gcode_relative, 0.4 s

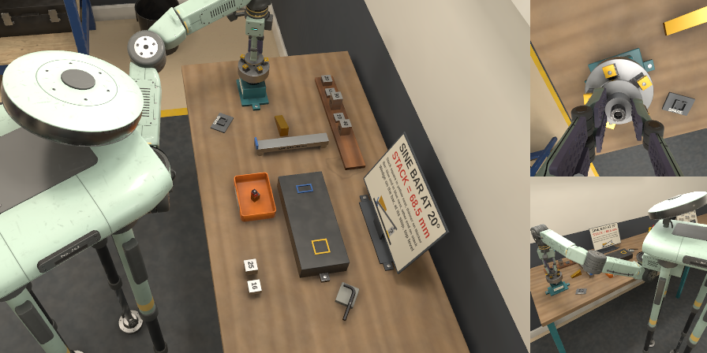R 764 249 179, 0 0 -100, -72 -70 0, 27. Base. Camera -78 -749 1329, 40 43 -81, 78 -62 6

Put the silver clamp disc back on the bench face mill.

G91 G1 X0.5 Y-0.7 Z-8.6 A0.0 B0.0 C0.0 S18.7
